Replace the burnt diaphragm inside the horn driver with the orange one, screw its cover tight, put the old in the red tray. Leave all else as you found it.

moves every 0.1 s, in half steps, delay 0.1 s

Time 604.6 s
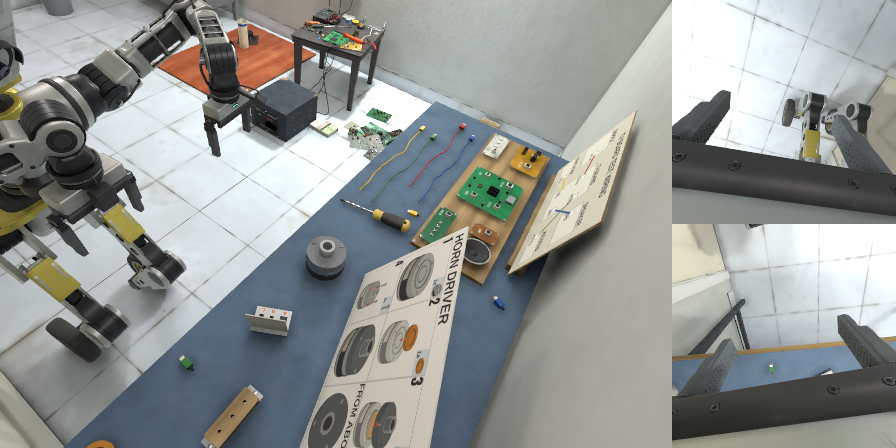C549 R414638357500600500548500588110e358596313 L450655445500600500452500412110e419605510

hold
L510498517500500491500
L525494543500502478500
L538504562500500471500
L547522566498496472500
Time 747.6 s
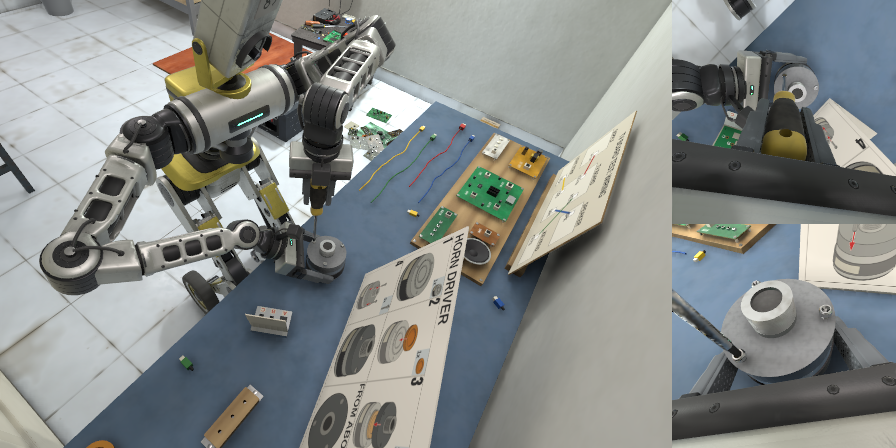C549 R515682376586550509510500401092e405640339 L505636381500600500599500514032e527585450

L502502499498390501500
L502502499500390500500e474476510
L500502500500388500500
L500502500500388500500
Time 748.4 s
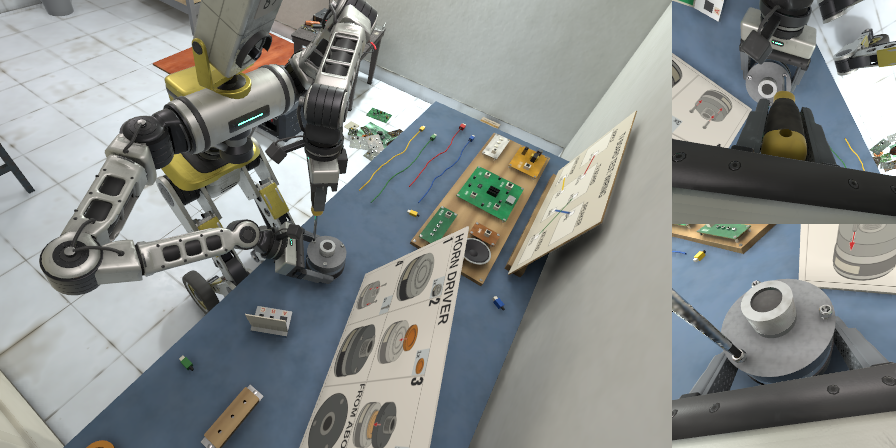C549 R515682376586550509510500401092e405640339 L506636381501600500466500594032e514575453

L500502500501396502500
L500502500499434503500
hold
hold
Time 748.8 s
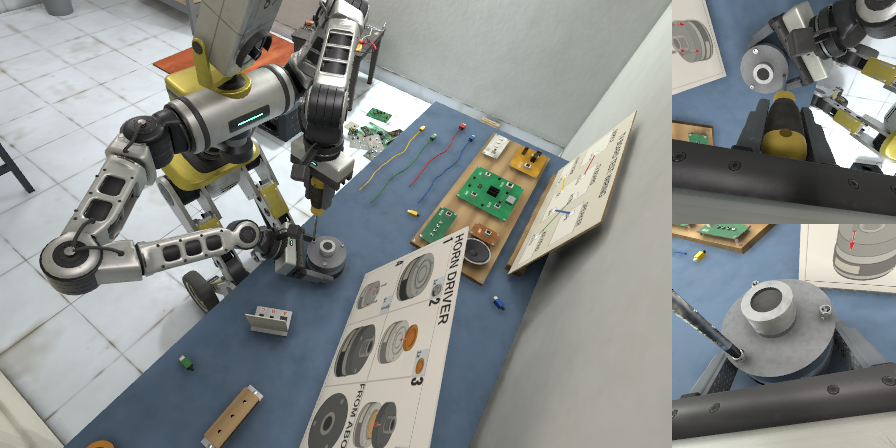C549 R515682376586550509510500401092e405640339 L506636381501600500420500560032e512574453

L500502500501500502500
hold
hold
L500498500501486502500
L500492500500480500500
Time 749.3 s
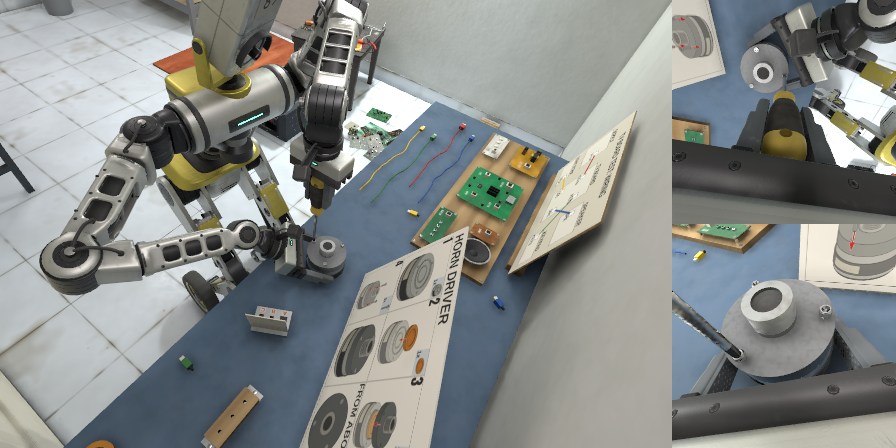C549 R515682376586550509510500401092e405640339 L506636382500600500417500555032e512574453

L499492498500526500500
L499496498498584501500
L502500499498610501500
L502498499500614500500
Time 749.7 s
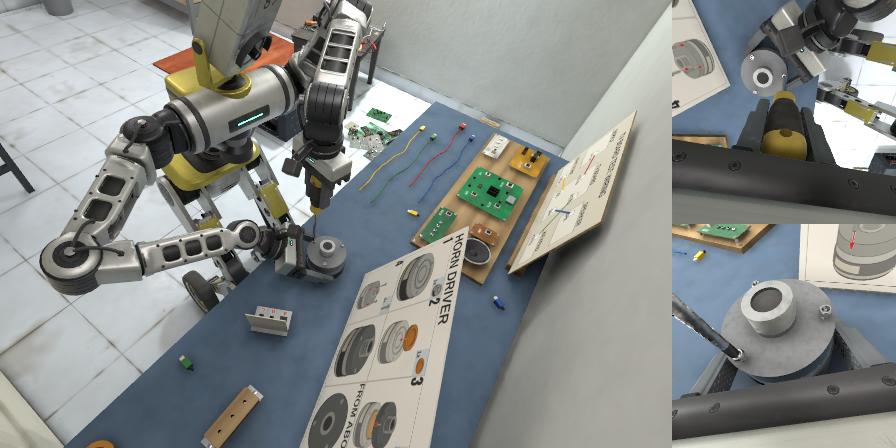C549 R515682376586550509510500401092e405640339 L505635381500600499441501581032e514575453

L502500499502616499500
L501500497500616500500
L499500498498616501500
L499500498500616500500
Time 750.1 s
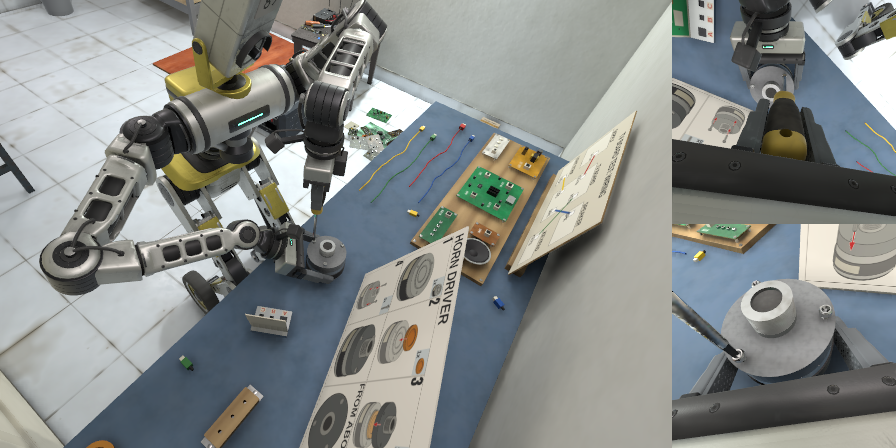C549 R515682376586550509510500401092e405640339 L505635381500600500534500594032e524582451

L500500500499616498500e519520493
L500500500500614500500
L500500500500614500500
L499500498500616500500
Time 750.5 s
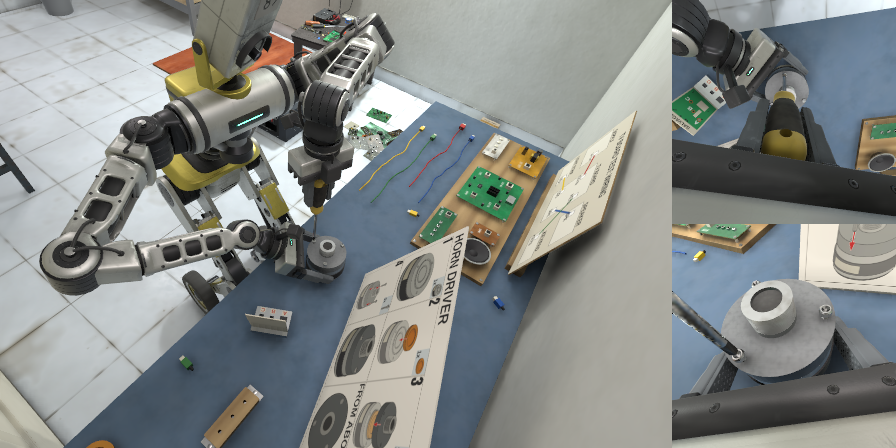C549 R515682376586550509510500401092e405640339 L505635381500600500593500536032e528587449

L500500500500616500500
L500500500500616500500e514518493
L498500501500616500500
L498500501500608500500
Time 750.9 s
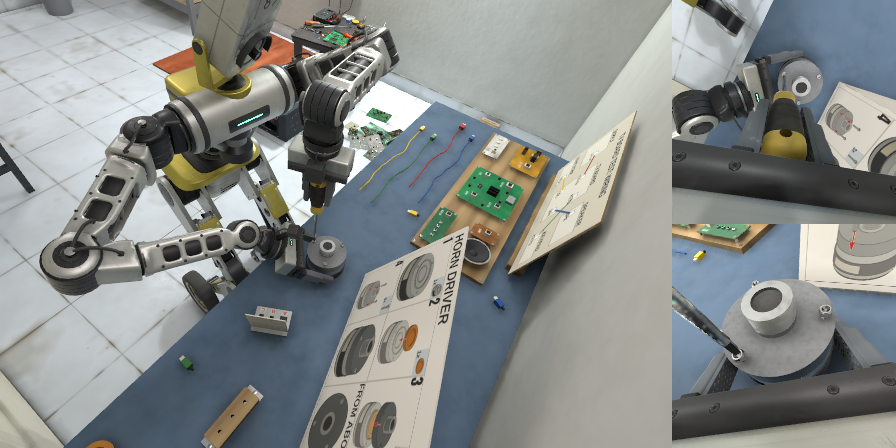C549 R515682376586550509510500401092e405640339 L505635381500600500588500452032e531591447

L500506500500568500500
L502508499500532500500
L500506500500550500500
L500504500500588500500
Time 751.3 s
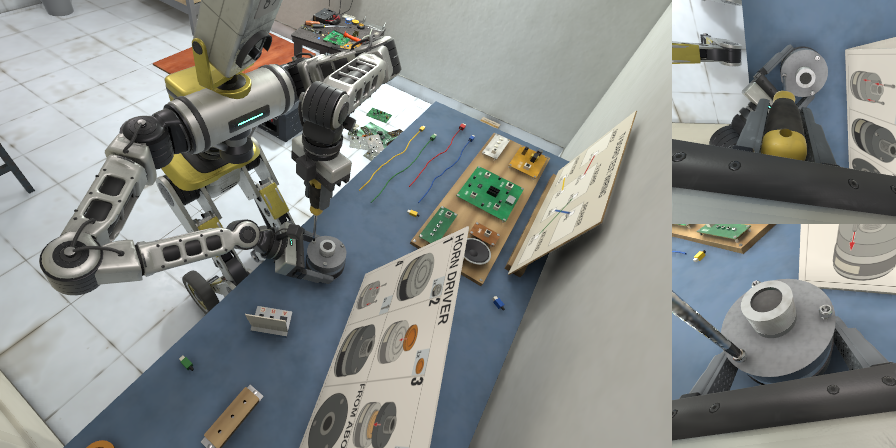C549 R515682376586550509510500401092e405640339 L505636381501600500559500419032e533594446

L500504500498608501500
L500504500499612503500e509518496
L500504500500612500500
L499504498500612500500
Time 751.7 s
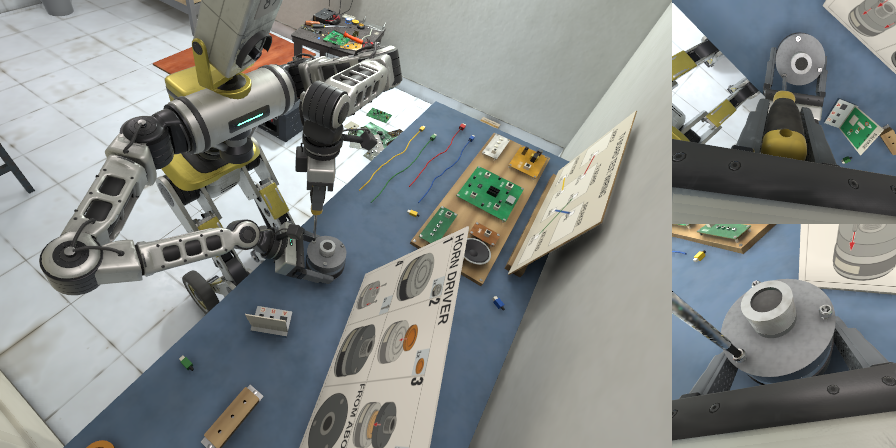C549 R515682376586550509510500401092e405640339 L505636382500600500491500400032e535597445

L499504498500612500500
L500504500499612503500e505504502
L500504500499614503500
L500502500499598503500e506508499
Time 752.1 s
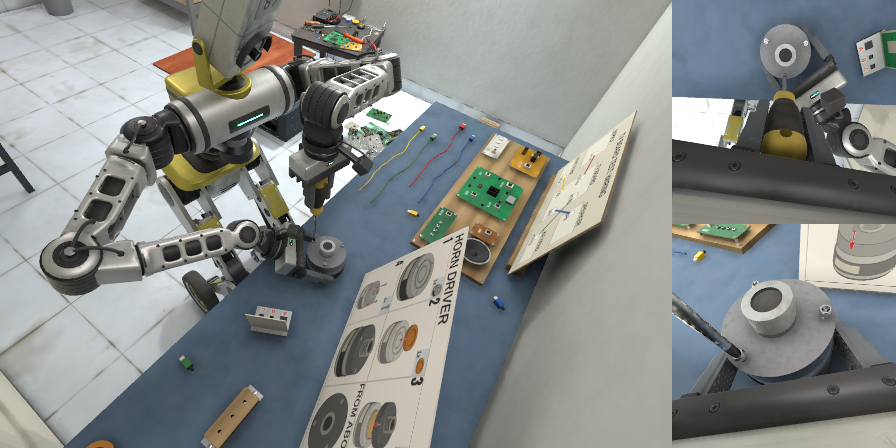C549 R515682376586550509510500401092e405640339 L505636382501600500420500439032e535600444

L499502498500520500500
L497502499500436500500
L497502499499396503500
L499502498499390503500e494478510
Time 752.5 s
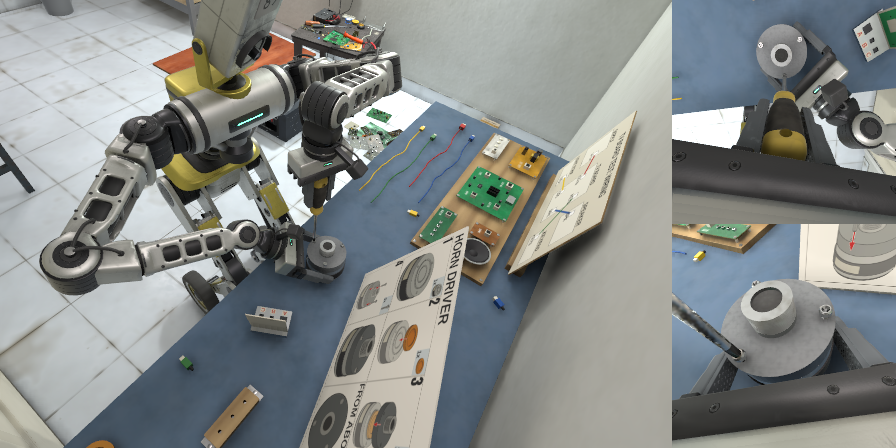C549 R515682376586550509510500401092e405640339 L505636382501600500423501437032e535600444

L499502498499390503500
L499502498500388500500
L499502498500388500500
L499502498498388501500
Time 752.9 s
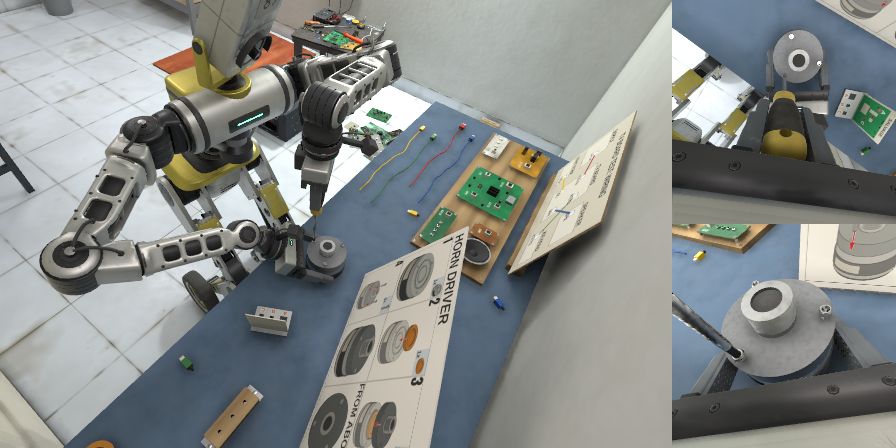C549 R515682376586550509510500401092e405640339 L505636381501600500494500400032e534595446

L499502498498388501500
L501502497499388503500e486476509
L501502497501388502500
L501502497500388500500
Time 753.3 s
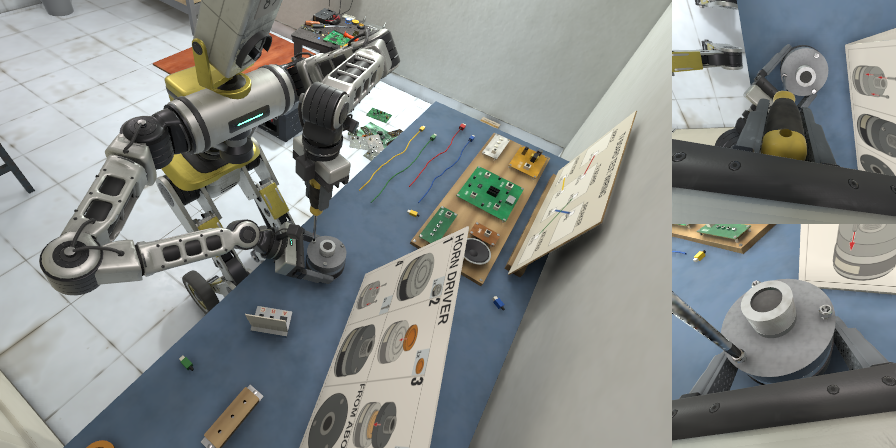C549 R515682376586550509510500401092e405640339 L505636381500600500577500437032e530590448

L499502498500390500500
L499502498500390500500
L501502497500388500500
L502502499498388501500
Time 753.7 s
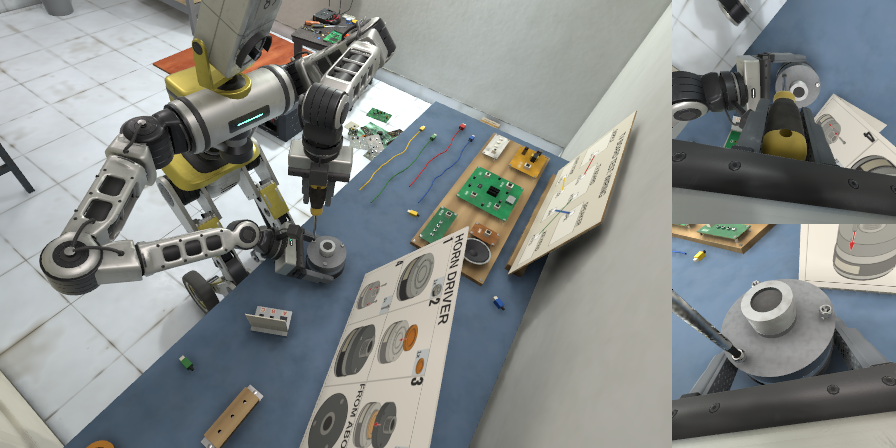C549 R515682376586550509510500401092e405640339 L505636381501600500599499514032e527585449

L502502499498388501500
L500502500500388500500
L500502500500388500500
L500502500500390500500
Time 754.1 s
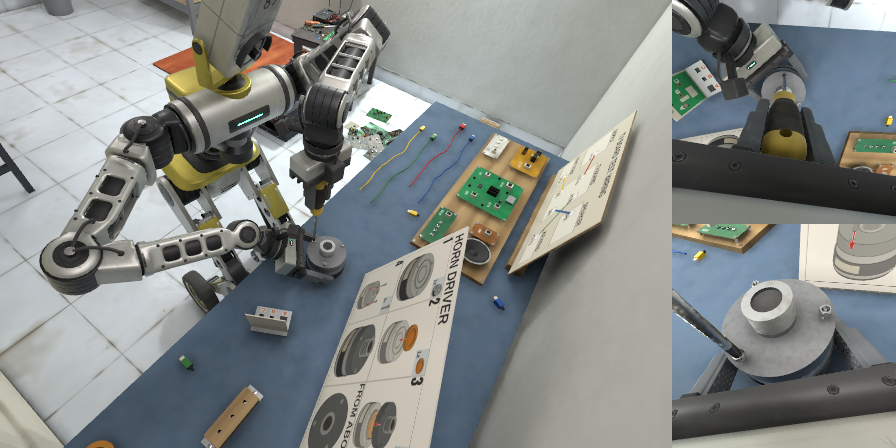C549 R515682376586550509510500401092e405640339 L505636381501600500556500583032e523581451

L500502500500390500500
L500502500501388502500e468478506
L500502500501388502500
L500502500500390500500
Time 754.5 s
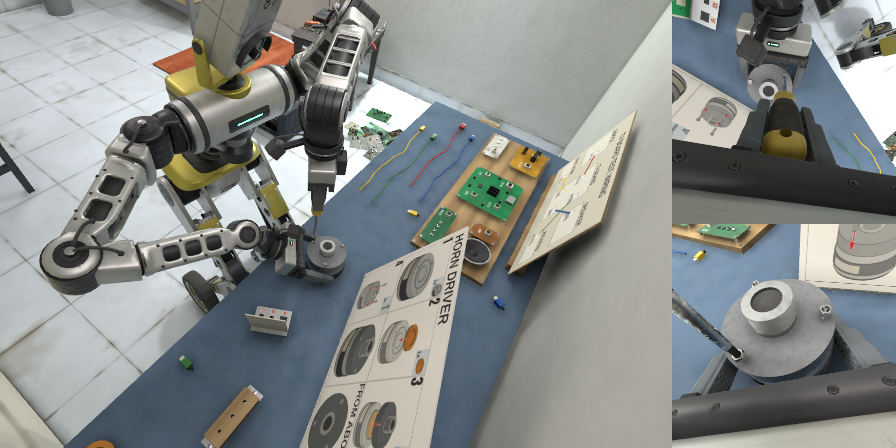C549 R515682376586550509510500401092e405640339 L506636381500600500476500597032e516577452

L498502501500390500500
L498502501500396500500
L500502500501434502500
L500502500499476503500
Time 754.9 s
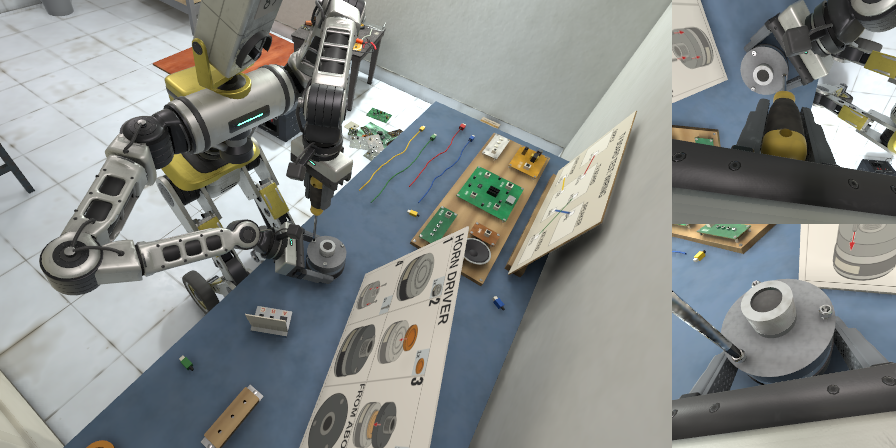C549 R515682376586550509510500401092e405640339 L505636381501600500421501562032e510574453

hold
hold
R500502500500502500517 L499490498500476500500
L500476500501454502500
